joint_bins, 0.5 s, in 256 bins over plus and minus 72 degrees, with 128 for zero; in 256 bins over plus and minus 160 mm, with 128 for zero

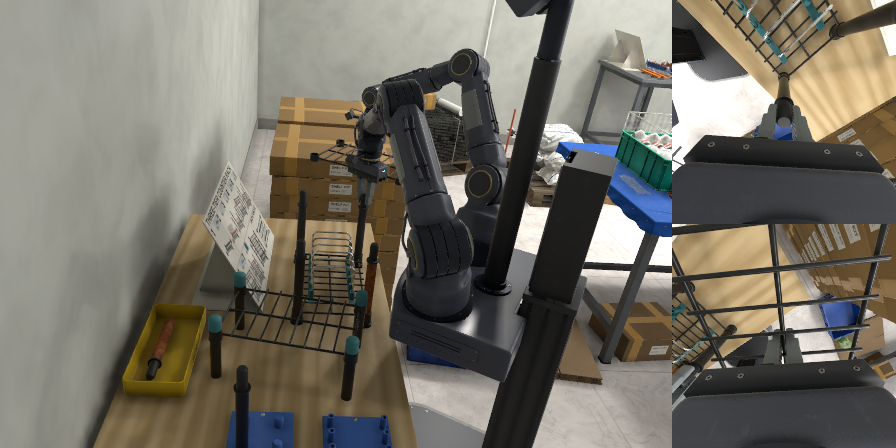R joints 22 31 7 81 -25 64 -7, 504 -391 255, 0 0 -100, 2 -100 0, 6. L joints -50 61 -4 71 -11 63 130, 413 -188 228, 0 0 -100, 97 -25 0, 20. Torso joints 531. Base. Camera -199 1197 910, 40 -80 -45, -87 -48 8

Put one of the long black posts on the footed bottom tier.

128 128 128 128 128 128 128 0 128 129 128 127 128 128 128 1 128 128 128 128
